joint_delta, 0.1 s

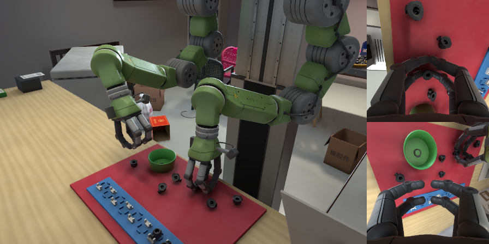R joints -3 -19 67 66 149 146 45, 462 -66 110, -2 43 -90, -2 90 43, 10, tips 18 -13 130, 18 13 131, -18 13 131, -18 -13 130. L joints -22 -37 55 92 38 -130 -108, 384 116 28, 16 10 -98, 98 9 17, 0, tips 18 9 143, 18 -5 142, -18 -17 146, -18 16 146. Torso joints 702. Base. Camera 808 474 508, -62 -64 -45, -72 70 0

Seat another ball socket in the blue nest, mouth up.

R500500500500500500500501t500500500i500500500m500501499r500500500 L500500499501500501494505t500506502i500493502m500503499r500498499 B500500500
